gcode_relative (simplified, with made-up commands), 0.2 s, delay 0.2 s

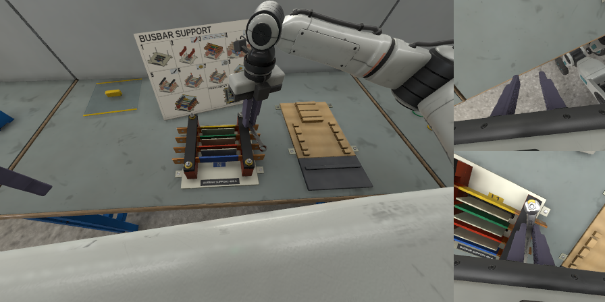R 477 -130 83, 0 0 -100, 21 -98 0, 14. L 310 390 141, 0 0 -100, -39 -92 0, 41. Base. Camera 138 -10 467, 52 -7 -85, -14 -99 0

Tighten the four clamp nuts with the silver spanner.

T1 G91 G1 X-0.2 Y7.2 Z-0.1 A0.1 B0.0 C-7.8 S0.3
